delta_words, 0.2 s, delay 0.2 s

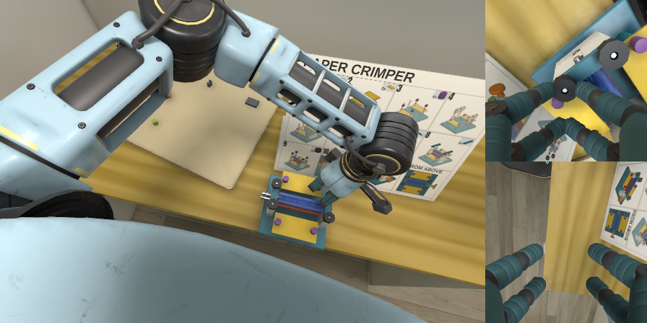R 411 293 80, 0 100 0, 9 0 100, 40, tips 19 -28 131, 19 28 131, -19 28 131, -19 -28 132. L 187 501 184, -6 100 7, -81 0 -58, 15, tips 20 14 131, 19 -17 131, -19 -5 127, -19 4 127. Base. Head 19 63. Camera 598, 0 89 45, 100 0 0

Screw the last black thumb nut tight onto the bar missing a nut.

R right 0 close 1i500500500m500500500r500500500 L right 6 away 3 tipnear 1 cw 17 close 15t500466477i501547462m500535469r500465469 B500500500
